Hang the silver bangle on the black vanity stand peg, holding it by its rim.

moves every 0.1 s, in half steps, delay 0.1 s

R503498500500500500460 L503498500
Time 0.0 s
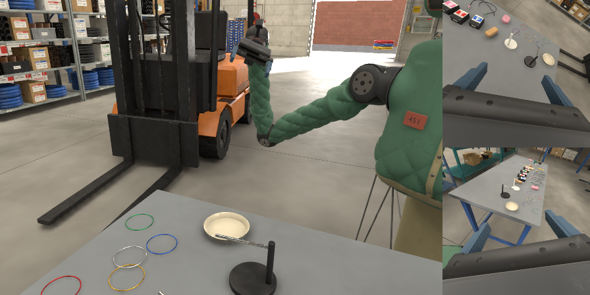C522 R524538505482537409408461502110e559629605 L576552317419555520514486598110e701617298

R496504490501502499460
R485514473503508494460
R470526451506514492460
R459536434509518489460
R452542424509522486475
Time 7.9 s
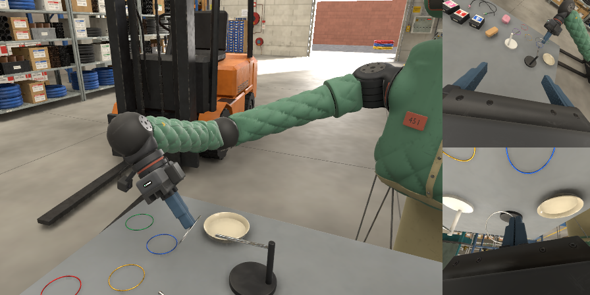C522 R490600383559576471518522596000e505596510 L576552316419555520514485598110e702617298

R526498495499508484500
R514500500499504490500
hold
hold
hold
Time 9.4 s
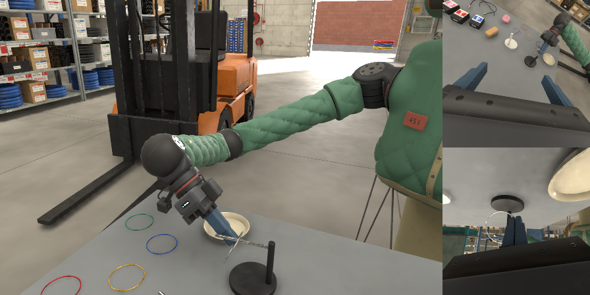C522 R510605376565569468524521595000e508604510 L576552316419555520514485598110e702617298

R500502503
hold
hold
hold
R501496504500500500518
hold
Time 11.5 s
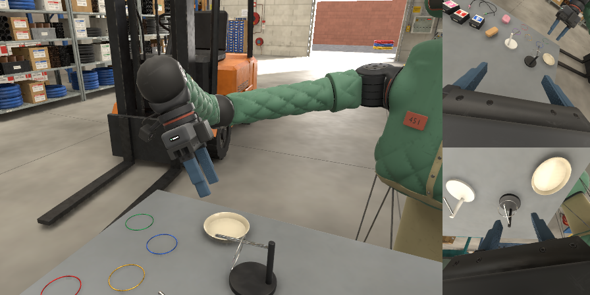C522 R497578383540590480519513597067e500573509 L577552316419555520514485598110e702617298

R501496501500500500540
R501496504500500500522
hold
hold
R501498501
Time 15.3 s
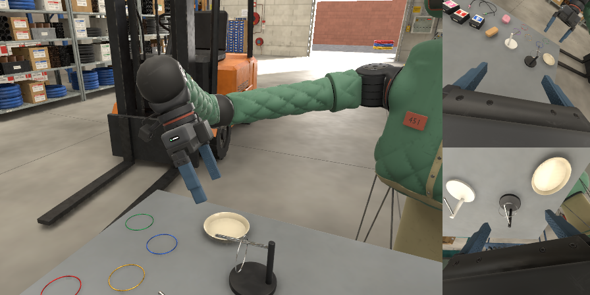C522 R497578383540590481519513597110e500573509 L576552316419555520514485598110e702617298

done
